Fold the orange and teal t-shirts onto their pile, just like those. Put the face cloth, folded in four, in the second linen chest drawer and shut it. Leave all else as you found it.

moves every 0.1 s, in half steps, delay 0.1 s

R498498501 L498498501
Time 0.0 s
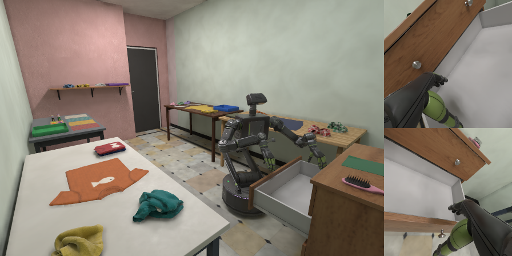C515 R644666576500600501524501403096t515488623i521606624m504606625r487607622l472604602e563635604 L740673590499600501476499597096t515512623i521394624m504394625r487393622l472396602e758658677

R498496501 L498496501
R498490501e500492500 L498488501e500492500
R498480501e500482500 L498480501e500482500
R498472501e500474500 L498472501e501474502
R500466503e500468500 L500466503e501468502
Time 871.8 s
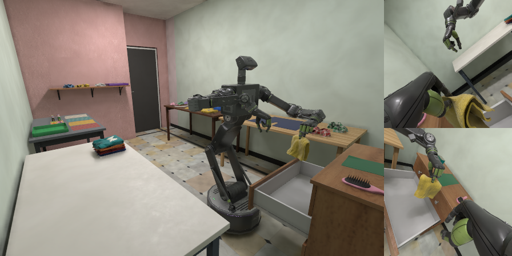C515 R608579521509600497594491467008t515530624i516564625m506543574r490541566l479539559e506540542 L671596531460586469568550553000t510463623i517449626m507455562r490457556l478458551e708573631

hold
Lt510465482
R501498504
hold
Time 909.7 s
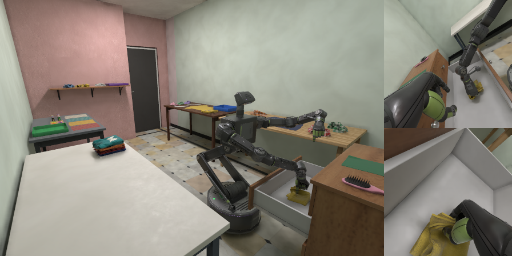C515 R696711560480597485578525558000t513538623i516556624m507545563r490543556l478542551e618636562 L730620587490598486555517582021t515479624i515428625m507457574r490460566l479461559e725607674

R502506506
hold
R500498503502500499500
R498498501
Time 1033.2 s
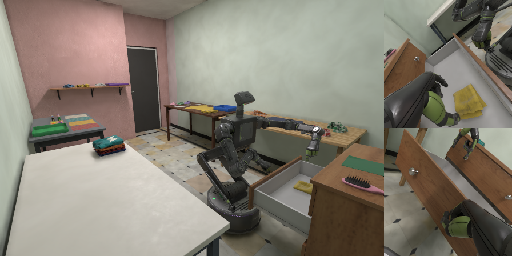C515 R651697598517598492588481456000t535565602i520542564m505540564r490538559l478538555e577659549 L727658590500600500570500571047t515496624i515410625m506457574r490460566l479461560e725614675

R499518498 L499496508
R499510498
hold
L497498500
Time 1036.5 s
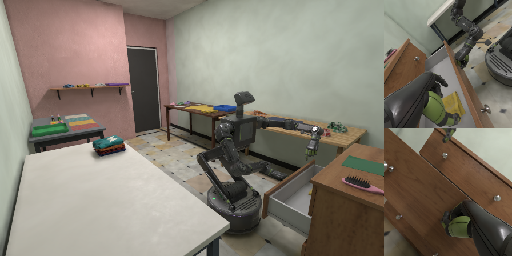C515 R678704566540587471571450450000t535565602i520542564m505539561r490537558l478538555e580657547 L727657592500600499570500572047t515496624i515410625m506457574r490460566l479461560e725614677

R536492434496504495500m500504507
R536492437498504494500
R534492438498504494500m500504507
R532490439498504497500m500504507e518484494
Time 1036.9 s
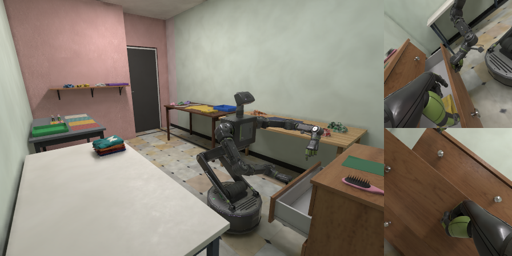C515 R685704557544583467567445450000t535565602i520542564m505540563r490538560l478538555e583656548 L727657591500600500570500572047t515496624i515410625m506457574r490460566l479461560e725614677

R532490439498504497500e520482493
R532490439498504494500m501505507e519484496
R532488442499504496500e519486496
R530488443498504497500e520486497
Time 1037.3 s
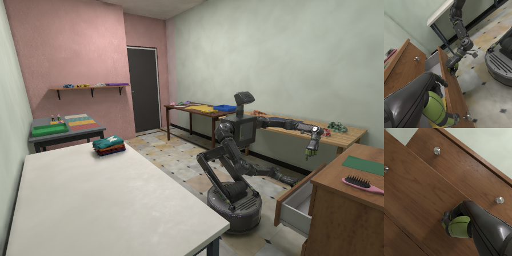C515 R691704550546581464564441451000t535565602i520542564m505540563r490539561l478538555e586654548 L727657591500600500570500572047t515496624i515410625m506457574r490460566l479461560e725613677

R529488442498504497500r499501500
R529488444498504497500
R529486444498504497500m500505507
R525488447499504496500
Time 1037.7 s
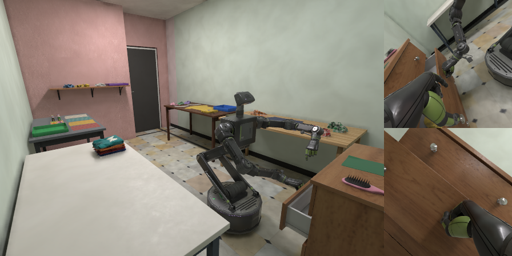C515 R697704542548578460561438451000t535565602i520542564m506540563r489539561l478538555e590654549 L727657591500600500570500572047t515496624i515410625m506457574r490460566l479461560e725613677

R525486447499504496500r500499499
R525486450499504498500m500504508r501499499
R523486451499504498500
R522486452499504496500t499502499r500499499e523482501
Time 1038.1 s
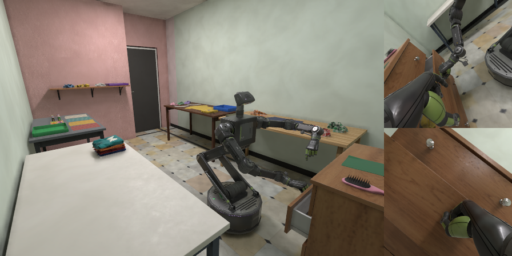C515 R702704536550576458559435452000t535564603i520542564m505540564r490539560l478538555e593653551 L727657591500600500570500572047t515496624i515410625m506457574r490460566l479461560e725613677

R522486452r500499499
R520486453499504498500t499502498
R520486456499504498500t499503498m501505506r500500499
R518488460499504498500t499503498
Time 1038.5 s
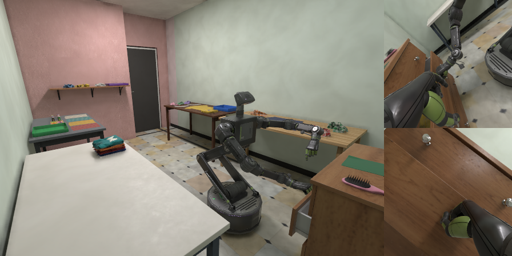C515 R706703531551574456556432452000t535564603i520542564m505540565r490538559l478538555e597652553 L727658591500600500570500572047t515496624i515410625m506457574r490460566l479461560e725613677

R516488461499504498500t499503498
R511488467m500504505
Rt499504497
hold
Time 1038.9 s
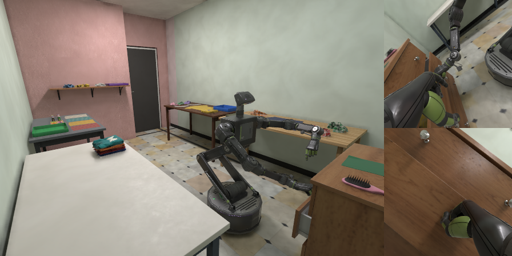C515 R708703528552572455555431453000t535564603i520542564m506541565r490538559l478538555e601651555 L727658591500600500570500572047t515496624i515410625m506457574r490460566l479461560e725613677

R502488479
Rt499504497m499503504
R504488475
R509488471
R512488469
R512488469t498505497
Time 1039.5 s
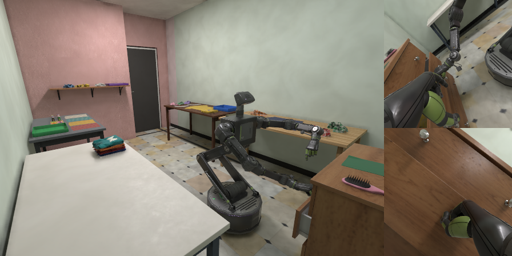C515 R709703527552572455555431453000t535564602i520542564m505541565r490538559l478538555e601651556 L727657591500600500570500572047t515496624i515410625m506457574r490460566l479461560e725613677

R510488470m500502504
R509488471
R510488470
R510488470m501502503
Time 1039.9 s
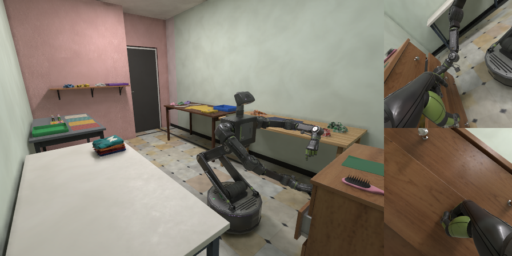C515 R710703525552572455555431453000t535565602i520542564m505541565r490538559l478538555e603650557 L727658591500600500570500572047t515496624i515410625m506457574r490460566l479461560e725613677

R510488470t497505496
R509488471t497506496
R509488471
R509488469
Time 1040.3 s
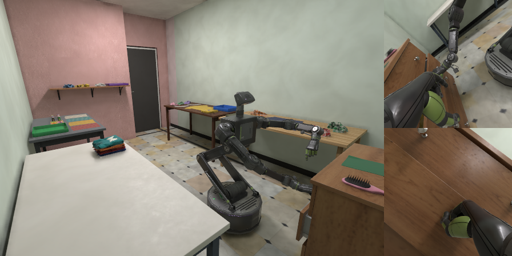C515 R712703523552572455555431453000t534564602i520542564m506541565r490538559l478538555e605650558 L727658591500600500570500572047t515496624i515410625m506457574r490460566l479461560e725613677

R509488469m500502502
R508488470
R509488471m500501502
R509488471t498507495
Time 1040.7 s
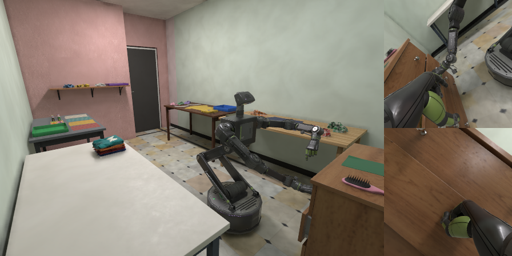C515 R714703521552573455555431453000t534564602i520542564m506541564r490538559l478538555e608649560 L727658591500600500570500572047t515496624i515410625m506457574r490460566l479461560e725613677

R508488470m499501502
R509488471
R509488471
R509490471m500501502
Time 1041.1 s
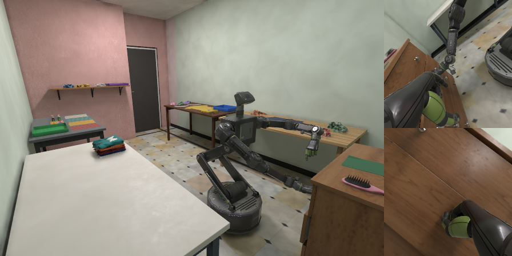C515 R715703519552573455555431453000t535564602i520542564m505541565r490538559l478538555e611648563 L727657591500600500570500572047t515496624i515410625m506457574r490460566l479461560e725613677

R508490474t497508495
R505488476
Rm500500501
Rt497508494
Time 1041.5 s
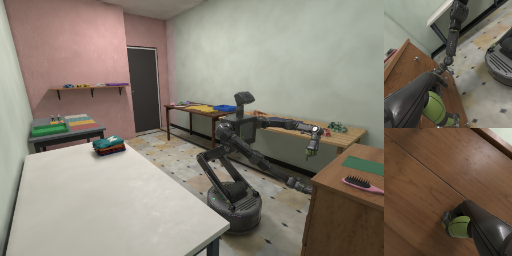C515 R717703517552573455555431453000t535565602i520542564m505541565r490538559l478538555e617646570 L727658591500600500570500572047t515496624i515410625m506457574r490460566l479461560e725613677

hold
hold
R500486483e501494492
Rm500501500e490500473 L499504498
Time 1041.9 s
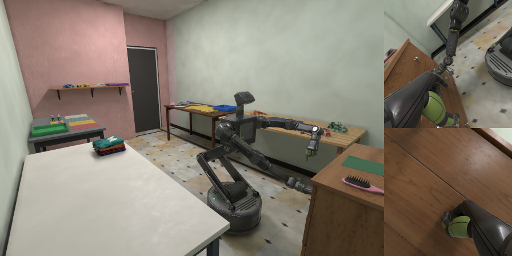C515 R717703517552573455556431453000t535565602i520542564m505540565r490538559l478538555e617646571 L727658591500600500570500572047t515496624i515410625m506457574r490460566l479461560e725613677

Rt496509494e482506461 L499512498e500508500
Re480510460 L497518500e500514500
Rt496509493m501500500e482514461 L498524501e501524502
Re483518463 L498530501e500532500
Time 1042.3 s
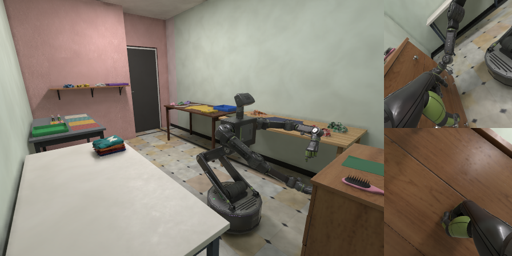C515 R717703517552573455556431453000t534565603i520542564m505541564r490538559l478538555e613649563 L727660591500600500570500572047t515496624i515410625m506457574r490460566l479461560e725615677

R499486481e484520465 L498532501e500536500
Rm500499500e486520468 L498536501e500540500
Re489520471 L497538500e500542500
R500486483t497510492e490520473 L499538498e499542498
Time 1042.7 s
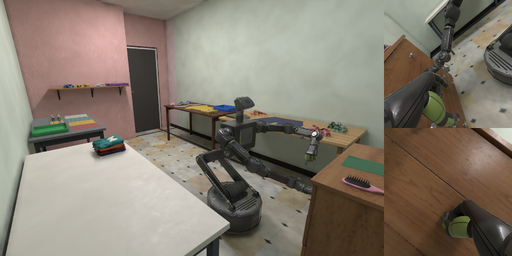C515 R717703517552573455556432453000t534565602i520542564m506541564r490538559l478538555e608654555 L727668591500600500570500572047t515496624i515410625m506457574r490460566l479461560e725623677

Re492520476 L499536498e500540500
Re493518480 L498534501e500538500
Re497514485 L498532501e500534500
Re499510488 L498528501e500530500
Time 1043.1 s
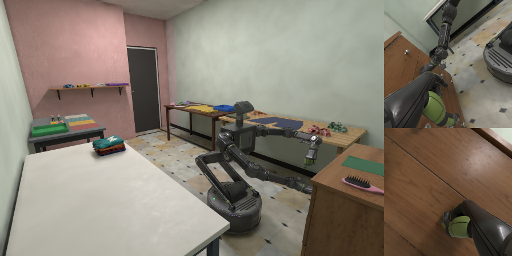C515 R717703517552573455556432454000t534565602i520542564m506540564r490538559l478538555e605660550 L727678591500600500570500572047t515496624i515410625m506457574r490460566l479461560e725632677

R498488484e500506490 L499522498e500526500
Re502504493 L497516500e500518500
Rt497510492 L497508500e500512500
Le500504503
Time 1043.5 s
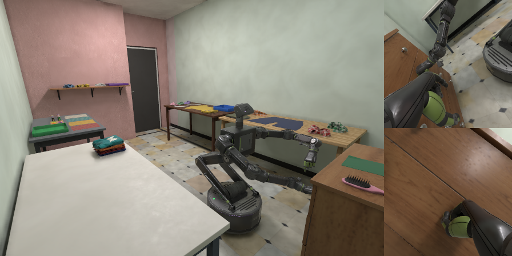C515 R717703517552573455556431453000t534565602i520542563m506540564r490538559l478538555e604663548 L727682591500600500570500572047t515496624i515410625m506457574r490460566l479461560e725637677

R500490483502504499500
Rt498510492
hold
hold
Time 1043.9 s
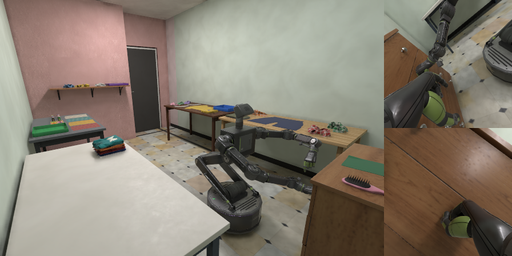C515 R717703516552573456556431453000t534565602i520542563m506540564r490538559l478538555e604663547 L727682591500600500570500572047t515496624i515410625m506457574r490460566l479461560e725638677

hold
R504492482
R506492478
R509492476
R510492473
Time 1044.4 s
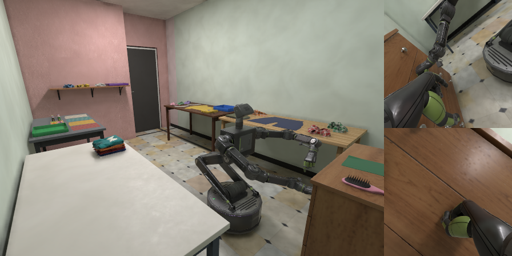C515 R717703516553572456556431454000t534566601i521542563m506540564r490538559l478538555e604663548 L727682591500600500570500572047t515496624i515410625m506457574r490460566l479461560e725638677

R499498498500500500500
R497498500t498510494m499501500
hold
Rt499504499
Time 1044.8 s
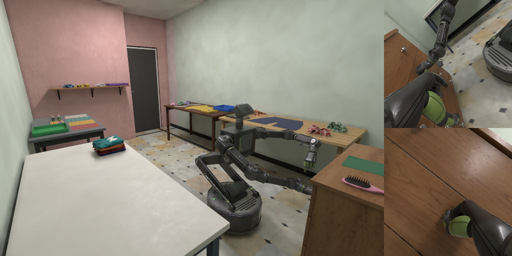C515 R717703516553572455556430455000t534569598i521543563m505540564r490538559l478538555e604664548 L727683591500600500570500572047t515496624i515410625m506457574r490460566l479461560e725638677

Rt499503499
Rt499503500
R502500499t499502500 Lt500504500i500496500
R495500506t499502501 L498498501t500515500i500485499
R486498518t499501501 L497496502t500515499i500485498
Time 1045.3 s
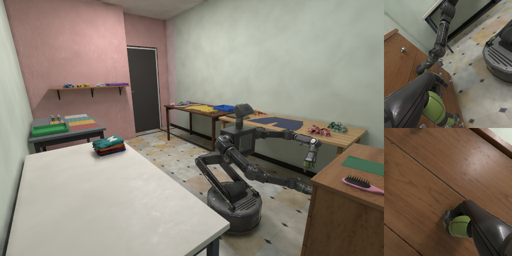C515 R717703516553572455555431454000t534569599i521543563m505541564r490538559l478538555e604664548 L727682591500600500570500572048t515497624i515409625m506457574r490460566l479461560e725638677

R477496527t500499500 L495496504t500510498
R474494529t500499500 L494494505
R472494530t500499500e477502485 L494494505i500497499
R469492532e475500483 L495496504
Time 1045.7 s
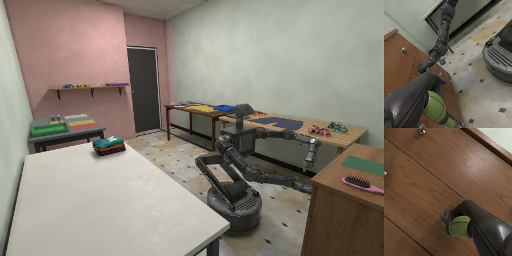C515 R714703520553572456556431454000t534566602i520542564m505541564r490538559l478538555e600665546 L727682592500600500570500572069t515511623i515398625m506457574r490460566l479461560e725638678

R468490534 L496496505
R463492534 L495496506
R460490534502498503500 L495496506
R458488533506498508500 L495496506
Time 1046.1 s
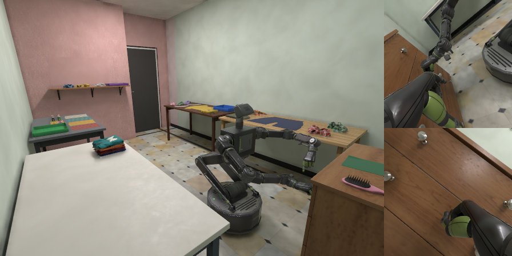C515 R707701528553572456556431454000t534565602i520542563m505541564r490538559l478538555e594666542 L726682593500600500570500572071t515512623i515396624m506457574r490460566l479461560e724637679

R452484530507496510500e467486475 L494494505
R447480526508496511500e464480472 L494494505
R442478522508496511500e459480471 L495496506
R438476520510496510500e456480473 L493496508
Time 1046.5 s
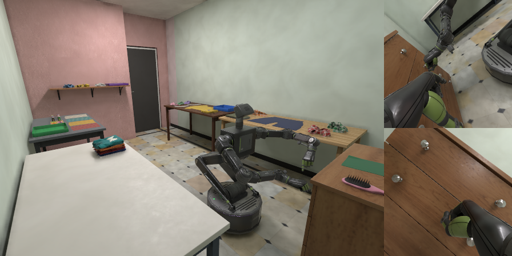C515 R696698534549578460561437452000t534565602i520542563m505541564r490538559l478538555e586664537 L725681594500600500570500572071t515512623i515396624m506457574r490460566l479461560e724637680

R433476517507496510500e451480474 L493496508
R431474514507496510500e450478475 L495494506
R429472512507496510500e448474476 L495496506
R430470509507498510500e446472477 L495494504
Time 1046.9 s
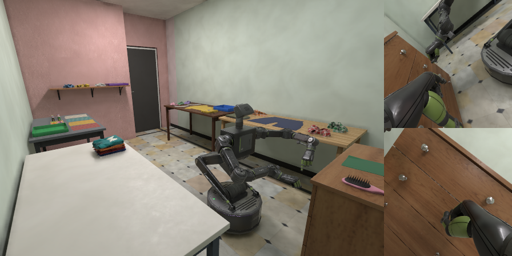C515 R682694539544583466567445450000t535565602i520542563m505541564r490538559l478538555e575660531 L724681595500600500570500572071t515512623i515396624m506457574r490460566l479461560e724637682

R430472506509498509500e446472480 L495496504
R431472504507498510500 L494496505
R434474501506496508500 L495496506
R438474500506496508500 L496496505
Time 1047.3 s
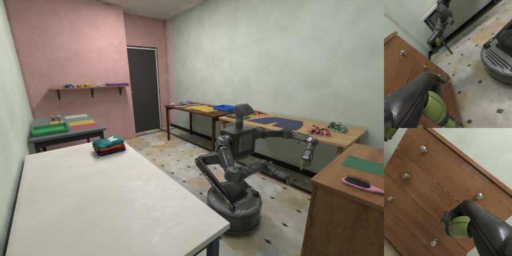C515 R667688540539588472572452449000t534565602i520542563m505541564r490538559l478538555e563654527 L723680596500600500570500572071t515512623i515396624m506457574r490460566l479461560e724637683

R443476500505498506500 L495496504
R448478501505498506500
R467486499 L497498502
R487494499 L498498501
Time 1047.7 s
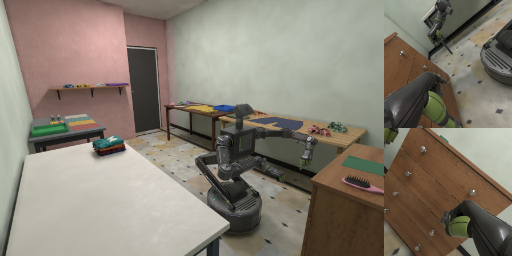C515 R654683541535591476575458449000t534565602i520542563m505541564r490538559l478538555e552649526 L723680597500600500570500572071t515512623i515396624m506457574r490460566l479461560e724636684

hold
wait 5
Rt500499500i500499501
Rt499491508i500493516m500498507r500499502l500499500
Rt497471520i500504545m500503531r500496518l501496508
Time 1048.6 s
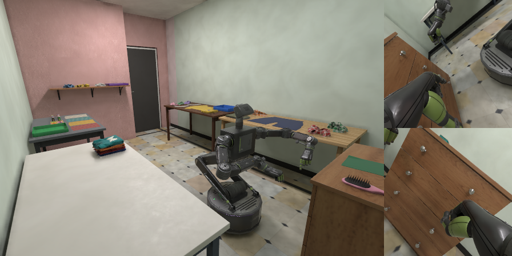C515 R653683540534591477575459449000t535565602i520542564m505541564r490538559l478538555e550649526 L723680597500600500570500572071t515512623i515396624m506457574r490460566l479461560e724636684

Rt488446523i502538559m500527553r498516551l501500532
Rt483440512i503568543m499559550r497555559l497528551
Rt486452501i500558515m499555528r497570539l491565538
Rt491474496i499531498m499534507r499553511l494563514
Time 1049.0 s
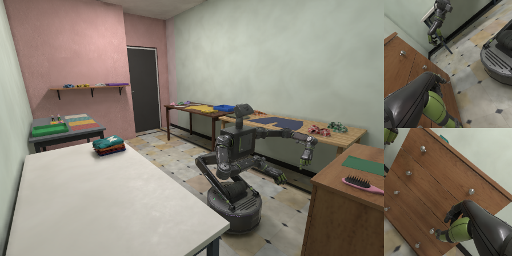C515 R653683540534591477575459449041t525514627i522575626m505566619r488553611l478538590e550649526 L723680597500600500570500572071t515512623i515396624m506457574r490460566l479461560e724636684

Rm500518500l499534497
Rt497497499r500507499l501511496
Rl500506497
hold
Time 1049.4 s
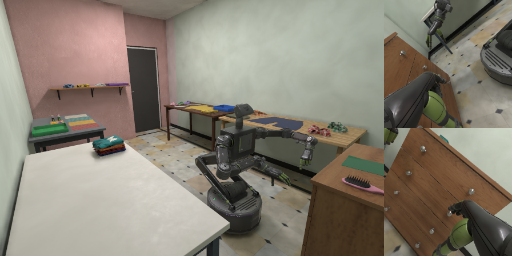C515 R653683540534591477575459449096t516488623i521605624m504605626r487606622l472599605e550649526 L723680597500600500570500572071t515512623i515396624m506457574r490460566l479461560e724636684

hold
hold
hold
hold
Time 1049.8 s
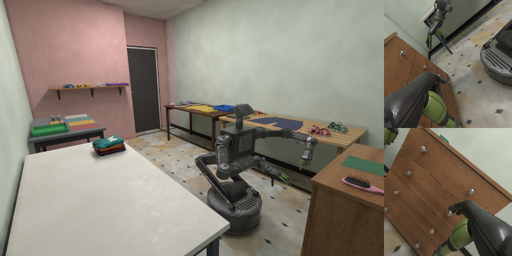C515 R653683540534591477575459449096t515488623i521606624m504606625r487607622l472604602e550649526 L723680597500600500570500572071t515512623i515396624m506457574r490460566l479461560e724636684

hold
hold
hold
hold
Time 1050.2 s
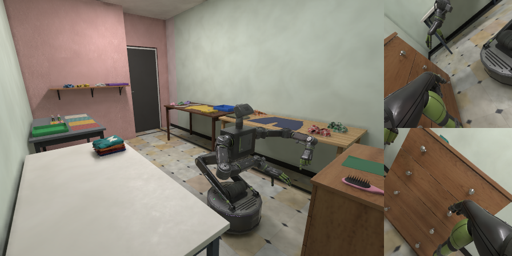C515 R653683540534591477575459449096t515488623i521606624m504606625r487607622l472604602e550649526 L723680597500600500570500572071t515512623i515396624m506457574r490460566l479461560e724636684

hold
hold
hold
hold
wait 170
done
